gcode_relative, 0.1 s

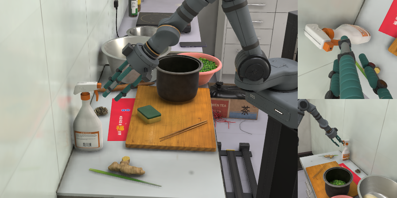R 620 -240 237, 56 -35 -75, -75 -60 -28, 51. Base. Camera 1166 992 903, -44 -77 -46, -87 49 1

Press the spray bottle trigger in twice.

G91 G1 X0.2 Y1.1 Z-2.3 A1.4 B-2.7 C-2.9 S29.3
